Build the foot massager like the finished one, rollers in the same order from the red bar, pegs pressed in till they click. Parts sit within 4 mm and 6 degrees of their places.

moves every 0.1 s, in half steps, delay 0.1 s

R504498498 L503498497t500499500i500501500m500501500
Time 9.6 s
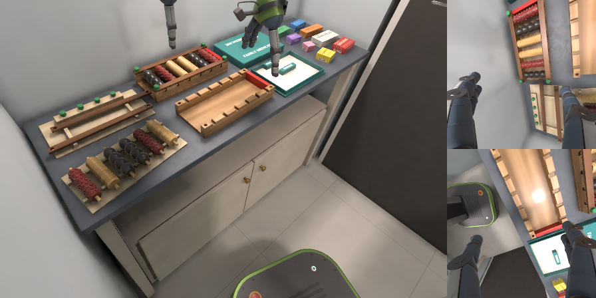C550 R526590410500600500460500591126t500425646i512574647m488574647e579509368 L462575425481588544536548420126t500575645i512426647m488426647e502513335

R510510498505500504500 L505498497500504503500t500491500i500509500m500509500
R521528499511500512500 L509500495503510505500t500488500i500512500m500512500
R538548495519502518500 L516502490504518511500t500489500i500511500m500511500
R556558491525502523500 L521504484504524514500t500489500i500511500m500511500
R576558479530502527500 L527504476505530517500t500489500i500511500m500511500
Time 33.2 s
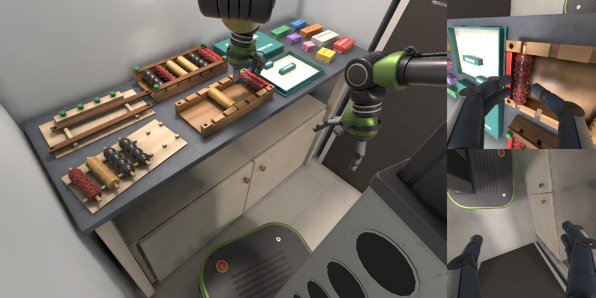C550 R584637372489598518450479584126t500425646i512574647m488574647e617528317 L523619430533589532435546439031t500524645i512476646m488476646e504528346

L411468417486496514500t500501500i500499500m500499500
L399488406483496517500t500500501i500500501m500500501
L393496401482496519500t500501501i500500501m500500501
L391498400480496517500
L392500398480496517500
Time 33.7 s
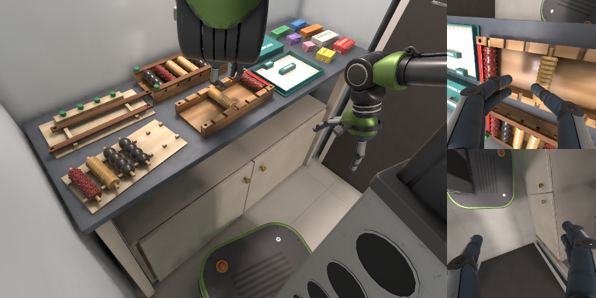C550 R584637372489598518450479584126t500425646i512574647m488574647e617528317 L505614413524594523433533434030t500524646i512477647m488477647e499534330

L394500399482496519500
L394500399480496520500
L394500399480496520500
L393500401480496520500
L393500401482496519500
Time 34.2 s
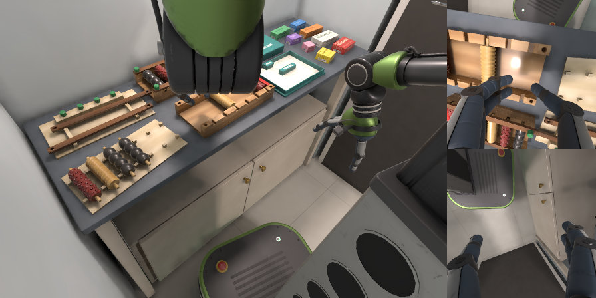C550 R584636372489598518450479584126t500425646i512574647m488574647e617528317 L482614393511599510432515429030t500524646i512477647m488477647e496536317

L394500402482496519500
L394500402482496519500
L395500401480496520500
L396500404480496520500
L400502407482496519500
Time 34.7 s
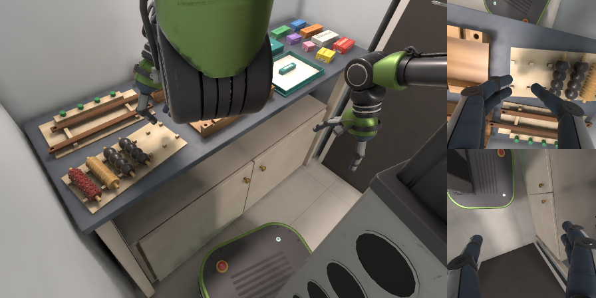C550 R584636372489598518450479584126t500425646i512574647m488574647e617528317 L460614373499600498433498426030t500524646i512477647m488477647e496537307

L417514425484496515500
L437530441488498511500
L463542466
L481544482496500505500
L495532493
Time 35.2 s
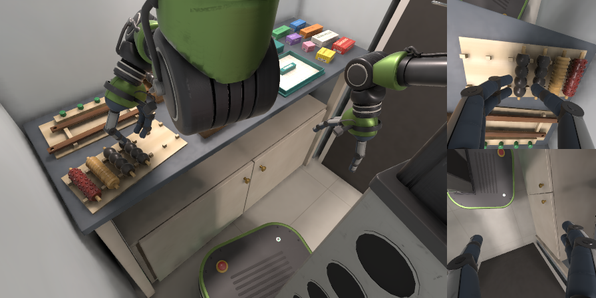C550 R584636372489598518450479584126t500425646i512574647m488574647e617528317 L446619360491599489435486425030t500524646i512477647m488477647e496537305

L500518497
hold
hold
L500500500
hold
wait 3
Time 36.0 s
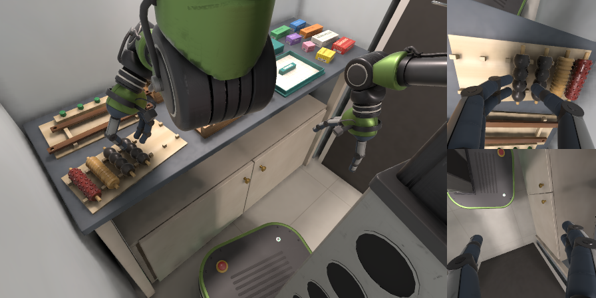C550 R584636372489598518450479584126t500425646i512574647m488574647e617528317 L446622359490599488435485425030t500524646i512477647m488477647e496537306

hold
L498510499
L498522499
L497532497499502502500
L498532499
L500532497
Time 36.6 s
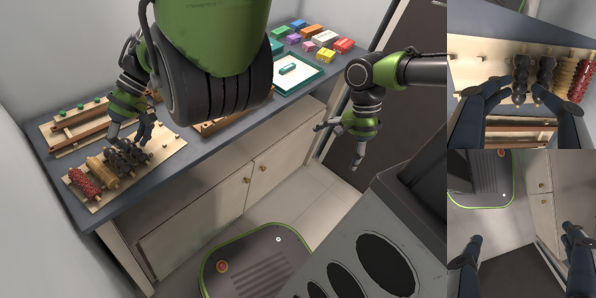C550 R584636372489598518450479584126t500425646i512574647m488574647e617528317 L445626359490599488435484426030t500524646i512477647m488477647e495537308

L501528498502500501500
hold
L500508500
hold
Lt500495500i500505500m500505500
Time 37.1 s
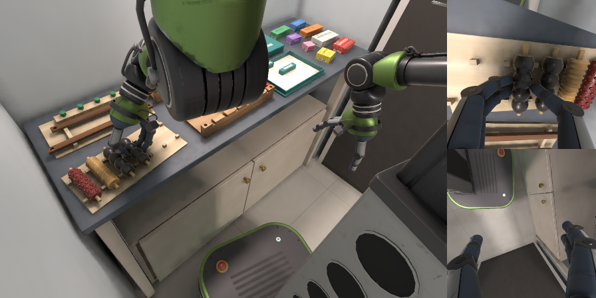C550 R584636372489598518450479584126t500425646i512574647m488574647e617528317 L445630359489599488435484426030t500524646i512477647m488477647e494537309

Li500506500m500506500
Lt500499500i500503500m500503500
Lt500495498i500504498m500504498
Lt500491496i500506497m500506497
Lt500487496i500508497m500508497
Lt500489496
Li500509497m500509497
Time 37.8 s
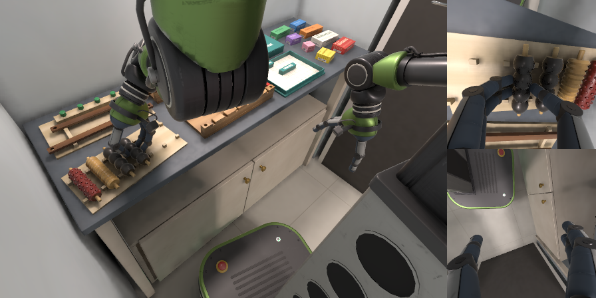C550 R584636372489598518450479584126t500425646i512574647m488574647e617528317 L445630359489599488435484426025t500522645i512479647m488479647e494537309

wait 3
L501480498
L503456500
L509422505
L521404518501500498500
L549416541505502494500
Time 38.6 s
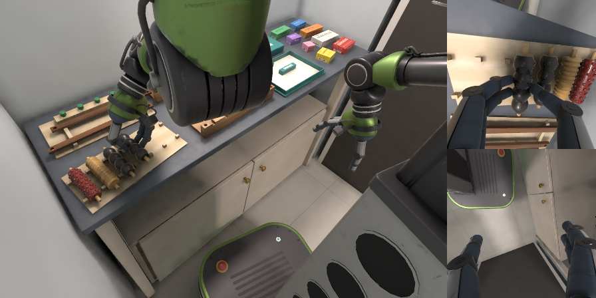C550 R584636372489598518450479584126t500425646i512574647m488574647e617528317 L445624359489599488435484426025t500521645i512479647m488479647e496537307

L577446567508504491500
L598474586510504488500
L607490596510504488500
L610498599512504486500
L610500599513504488500
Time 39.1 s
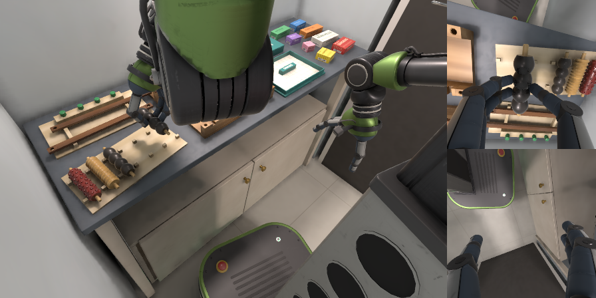C550 R584636372489598518450479584126t500425646i512574647m488574647e617528317 L460613372494600494433491426025t500521645i512479647m488479647e496537308

L610500599513504488500
L612500597513504488500
L612500597512504486500
L612500597512504486500
L610500599513504485500
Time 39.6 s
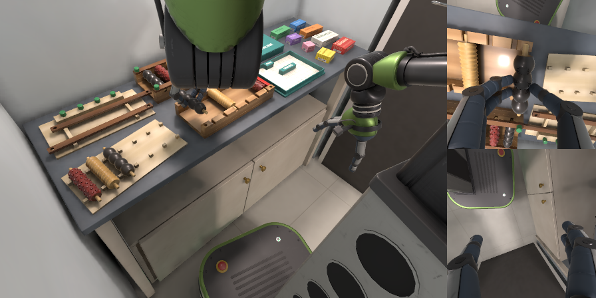C550 R584636372489598518450479584126t500425646i512574647m488574647e617528317 L482613393502600502430503428025t500522645i512479647m488479647e496536321

L610500599514506486500
L610498599514506486500
L610498596513504488500
L602500589510504488500
L592504580510504488500
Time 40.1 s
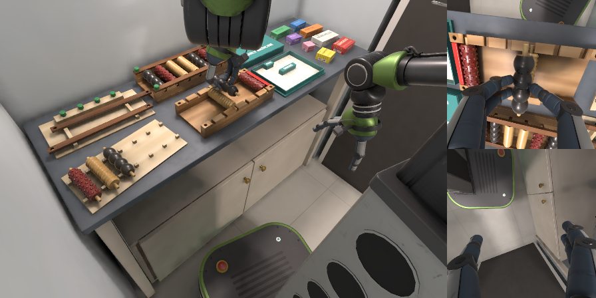C550 R584637372489598518450479584126t500425646i512574647m488574647e617528317 L505614413511599510429515431025t500522645i512479647m488479647e501531337

L567514557
L543522536
L521520515
hold
L501504498503500500500
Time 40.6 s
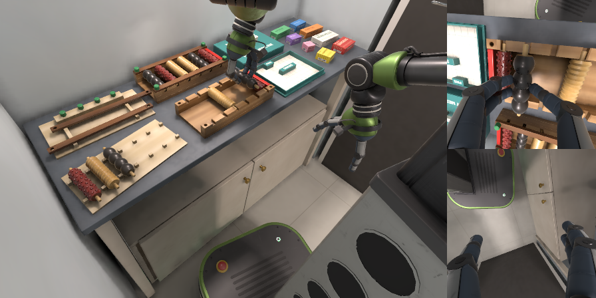C550 R584637372489598518450479584126t500425646i512574647m488574647e617528317 L518617425516598514428521433025t500522645i512479647m488479647e506525351

hold
hold
L498498499
hold
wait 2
L500510497
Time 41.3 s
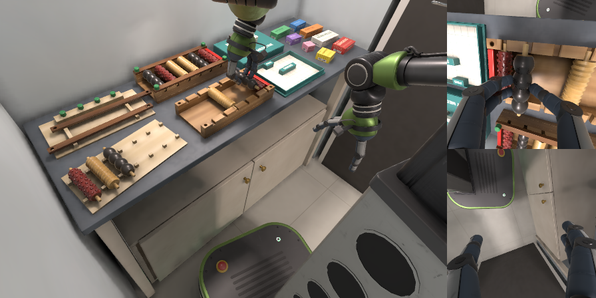C550 R584637372489598518450479584126t500425646i512574647m488574647e617528317 L518617425516598515428522434025t500522645i512479647m488479647e506525351

L497524497500500497500
L497532497
L498532499
L498530499500500500500
L498526499t500493498i500507498m500507498
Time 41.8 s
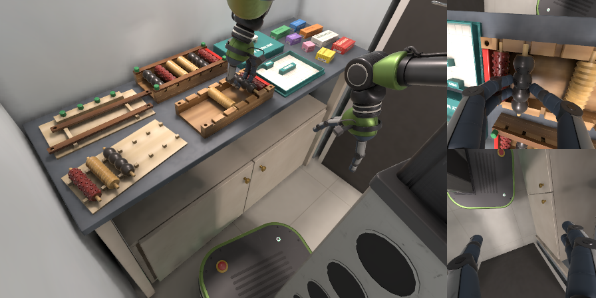C550 R584637372489598518450479584126t500425646i512574647m488574647e617528317 L518622425517597515429523434025t500522645i512479647m488479647e506523354

Lt500498499i500502499m500502499
L500508497t500501500i500499500m500499500
Lt500502500i500498500m500498500
Lt500501500
hold
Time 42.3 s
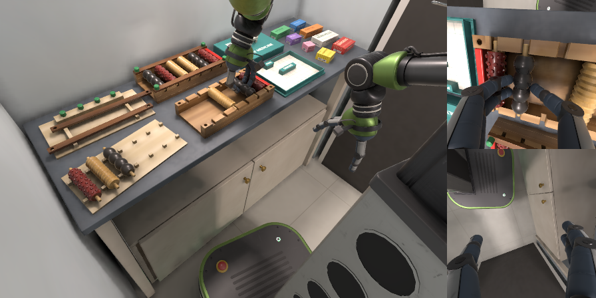C550 R584637372489598518450479584126t500425646i512574647m488574647e617528317 L518625426517597515429523434028t500524645i512478647m488478647e507520357

hold
L500478497
L497456495
L478436476499498502500i500499500m500499500
L454430456496498505500
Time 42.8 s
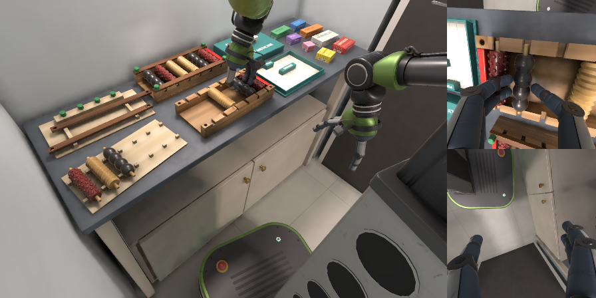C550 R584637372489598518450479584126t500425646i512574647m488574647e617528317 L518623425517597515429523434030t500524645i512477647m488477647e507522355

L425448428492498506500
L408470411489496509500
L395488401489496509500t500501500
L392496395488496511500
L392498395490496512500
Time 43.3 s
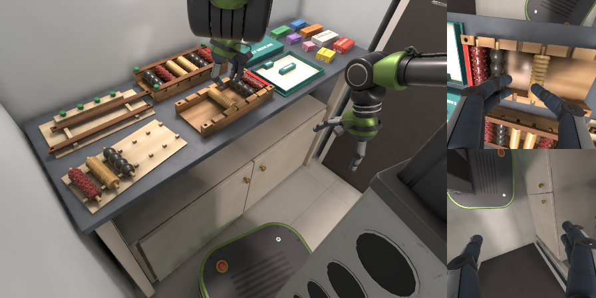C550 R584637372489598518450479584126t500425646i512574647m488574647e617528317 L504614413512599511429516431031t500524645i512476647m488477647e500532337

L392500395490496512500
L392500395490496512500
L392500395488496511500
L392500395488496511500
L394500397488494511500
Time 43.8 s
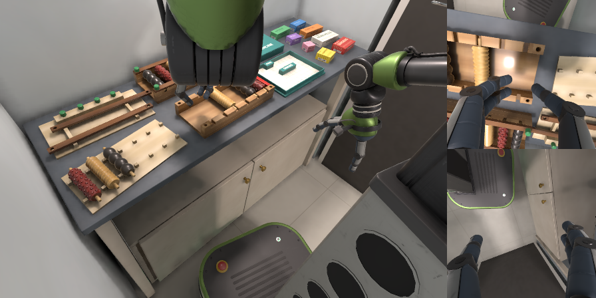C550 R584637372489598518450479584126t500425646i512574647m488574647e617528317 L482614392505600504430506429031t500525645i512476647m488476647e496536319

L394500397488494511500
L394500397490496512500
L394500397488496514500
L394500397488496514500
L394500399490496512500
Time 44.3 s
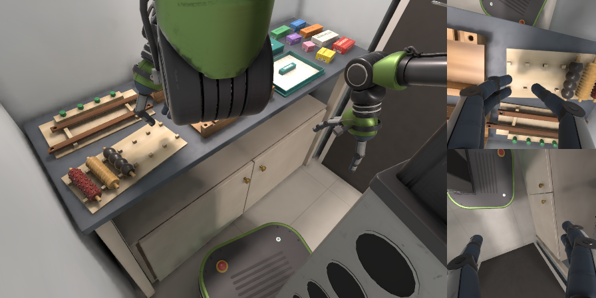C550 R584636372489598518450479584126t500425646i512574647m488574647e617528317 L460614371498600496433496426031t500525645i512476647m488476647e496537306

L398502403488496511500
L415514420491498511500
L437528439492498509500
L463540463
L481544482
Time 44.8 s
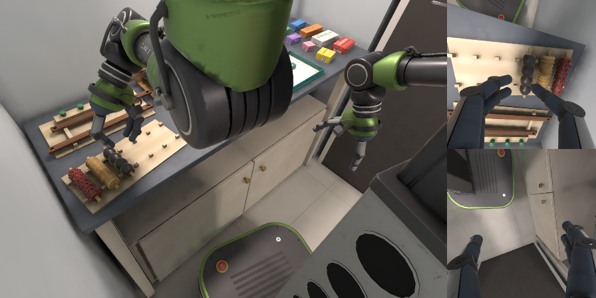C550 R584636372489598518450479584126t500425646i512574647m488574647e617528317 L441616353491599489435486425031t500525645i512476647m488476647e499537301

L494534495
hold
hold
hold
hold
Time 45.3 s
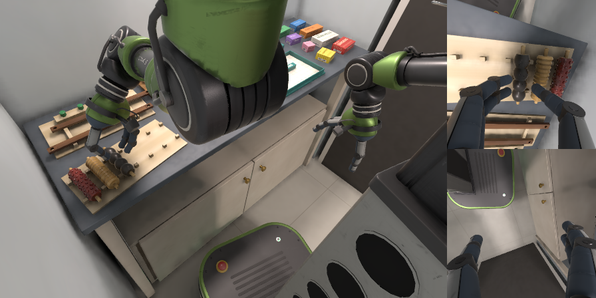C550 R584636372489598518450479584126t500425646i512574647m488574647e617528317 L438622350490599488435484425031t500525645i512476647m488476647e498537303

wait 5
L497512497
L497524497
L495532496
L497534497
L498530499
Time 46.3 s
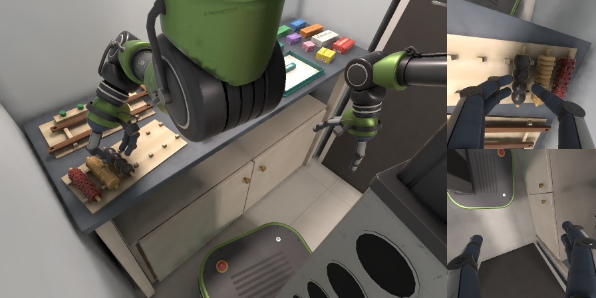C550 R584636372489598518450479584126t500425646i512574647m488574647e617528317 L438625350490599488435484425031t500525645i512476647m488476647e497537304

L500528500
hold
L501510498
hold
Lt500497501i500504500m500505500
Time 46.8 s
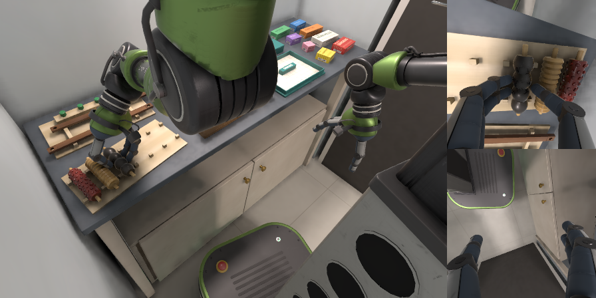C550 R584636372489598518450479584126t500425646i512574647m488574647e617528317 L438630350490599488435484425031t500525645i512476647m488476647e496537306

Lt500496501i500505500
Lt500496500i500505500m500505500
Lt500498499i500502499m500502499
Lt500494498i500505498m500505498
Lt500490496i500508497m500508497
Lt500489496m500509497
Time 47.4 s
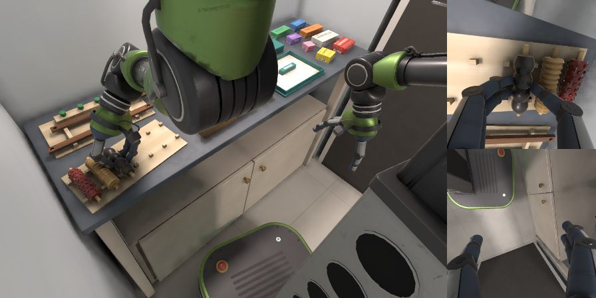C550 R584636372489598518450479584126t500425646i512574647m488574647e617528317 L438630350490599488435484425026t500522645i512479647m488479647e496537306

Li500509497m500509497
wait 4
L502500501
hold
hold
hold
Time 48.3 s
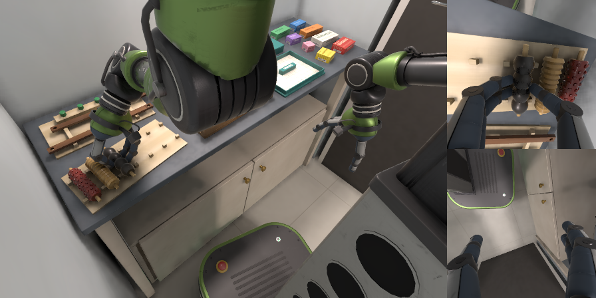C550 R584636372489598518450479584126t500425646i512574647m488574647e617528317 L438630350490599488435484425025t500521645i512479646m488479646e496537306

L500478500
L502454501
L509420508
L523402519501502498500
L552416547507504495500
L580446570511506491500
